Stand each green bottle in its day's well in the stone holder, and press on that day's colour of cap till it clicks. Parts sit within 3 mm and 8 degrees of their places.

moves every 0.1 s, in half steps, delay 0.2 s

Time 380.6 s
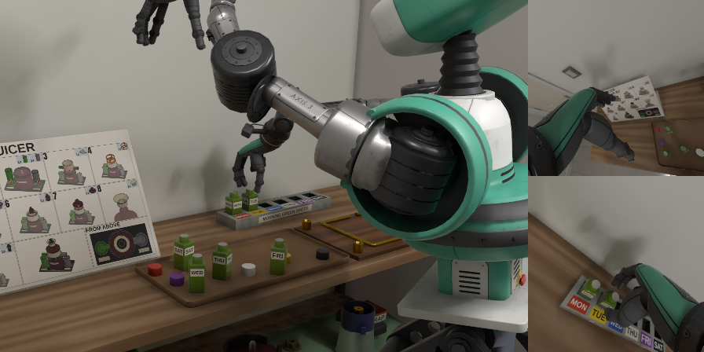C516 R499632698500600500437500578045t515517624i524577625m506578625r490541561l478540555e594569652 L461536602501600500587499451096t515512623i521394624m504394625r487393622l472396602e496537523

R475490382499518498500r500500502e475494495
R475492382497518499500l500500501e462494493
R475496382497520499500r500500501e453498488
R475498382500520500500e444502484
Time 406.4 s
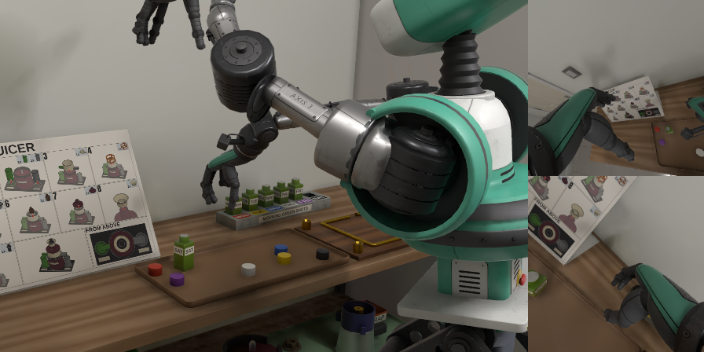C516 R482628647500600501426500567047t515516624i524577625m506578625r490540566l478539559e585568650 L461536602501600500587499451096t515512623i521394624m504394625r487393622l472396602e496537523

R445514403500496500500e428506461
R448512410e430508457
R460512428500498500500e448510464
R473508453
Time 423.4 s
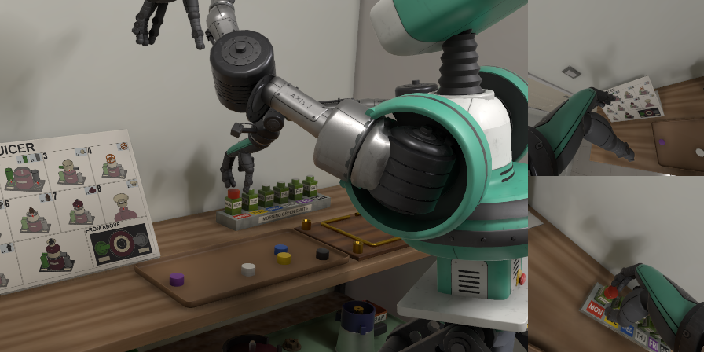C516 R493630689500600501432500574042t515519624i524576625m506575625r490541562l478540556e592569652 L461536602501600500587499451096t515512623i521394624m504394625r487393622l472396602e496537523

R553526394497478499500r500500502
R552530392497476499500r500500502l501500501
R553534394497476499500l501500501
R551536395497478499500r500500502
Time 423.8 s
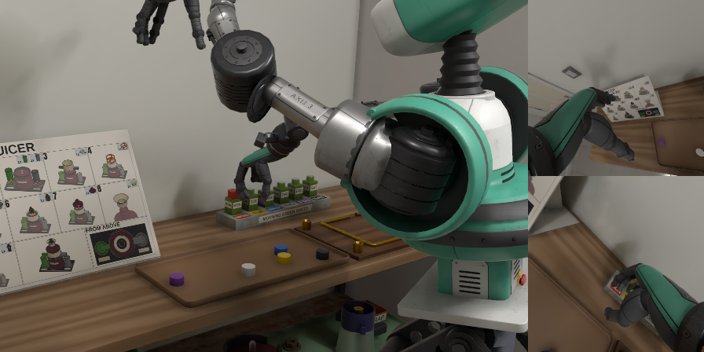C516 R503632669500600501423499564042t515518624i524575625m506575625r490541564l478540558e607568653 L461536602501600500587499451096t515512623i521394624m504394625r487393622l472396602e496537523

R552538396497478499500l500499501
R548536398497480499500e528502497
R546534406499482498500e519502497
R535526428500488500500
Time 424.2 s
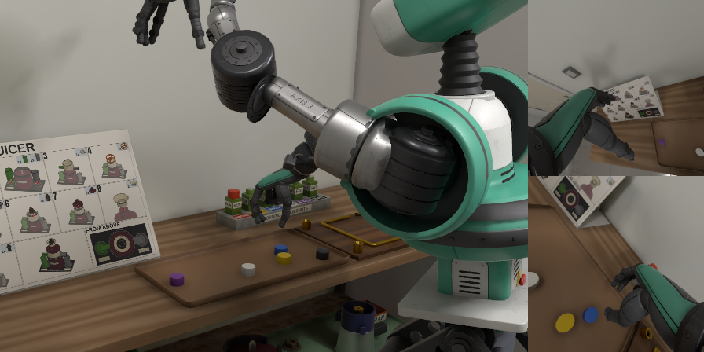C516 R513639648500600501414500551042t515518624i524575625m506575625r490541566l479539559e616570653 L461536602501600500587499451096t515512623i521394624m504394625r487393622l472396602e496537523

R524520451498492501500
R512510476
R505504493499500498500
hold
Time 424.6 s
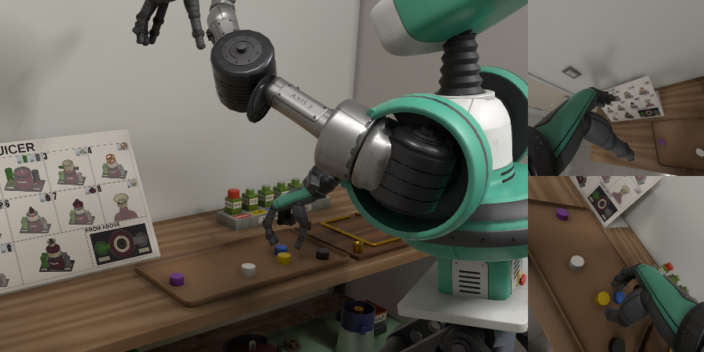C516 R521645633500600501409499542042t515518624i524575625m506575625r490541566l478539559e619570652 L461536602501600500587499451096t515512623i521394624m504394625r487393622l472396602e496537523

hold
hold
R494512501t500501500
R491526500t501505500i500497500m500498500r500500499l501500499
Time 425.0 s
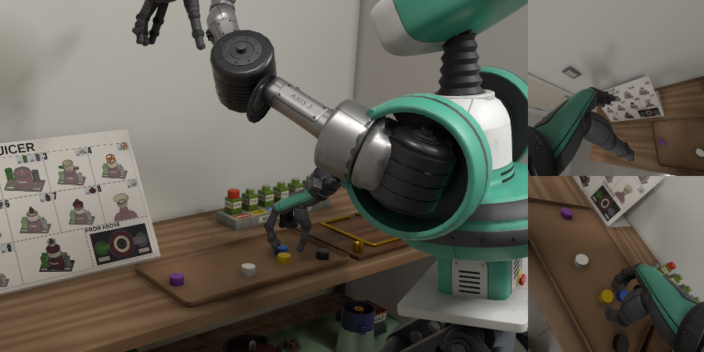C516 R521645632500600500409500542042t515518624i524575625m506575625r490541566l478539559e619571652 L461536602501600500587499451096t515512623i521394624m504394625r487393622l472396602e496537523

R493534499t500501500i500498500r500499500l501500500
R497532499t500506500i500493500m500493500
R500520500t500510500i500489500m500489500
R502508499i500489500m500489500
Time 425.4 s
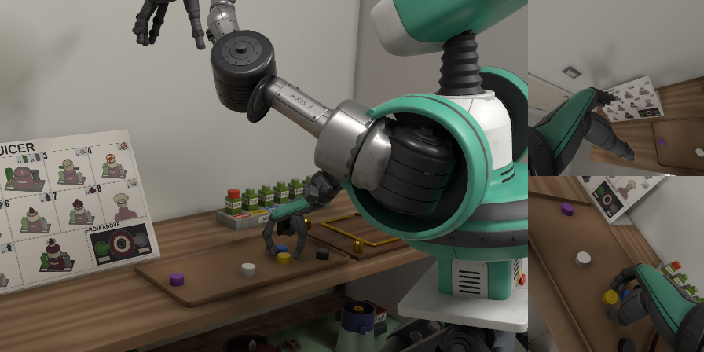C516 R520651632501600500409500542037t515521624i524573625m506573625r490540566l479539559e617572652 L461536602501600500587499451096t515512623i521394624m504394625r487393622l472396602e496537523

Rt500508500i500495500m500495500
R500498500t500502499m500500499
R499486503t501510497i499495498m500497498r500501498l500501499
R497470511500502500500t502517495i498491497m500493497r500500497l500500497
